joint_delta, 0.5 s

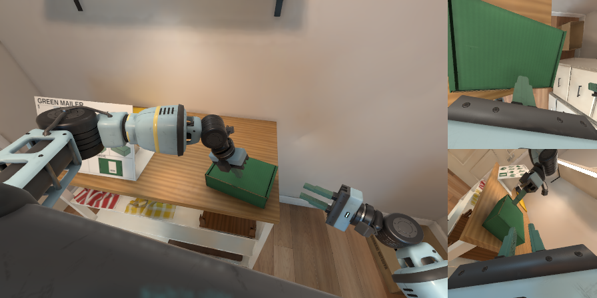R joints 17 39 -21 105 116 -46 -146, 434 -142 141, 34 94 -8, 35 -4 94, 26. L joints 89 33 -95 99 82 -58 53, 471 68 110, 13 -37 -92, -25 -91 33, 0. Torso joints 514. Base. Head 15 44. Camera 97 21 592, 69 19 -70, 26 -97 0

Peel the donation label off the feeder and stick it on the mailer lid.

L553616531509639413188500 B500500500
